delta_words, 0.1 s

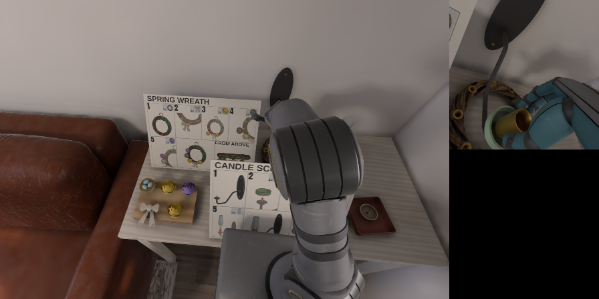R 206 583 465, 0 100 -1, 70 0 71, 38, tips 12 14 105, 18 65 106, 3 64 105. Base. Camera 776, 0 82 58, 100 0 0

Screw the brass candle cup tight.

R left 1 ccw 24 open 1t500500500i500501500m500500500 B500500500
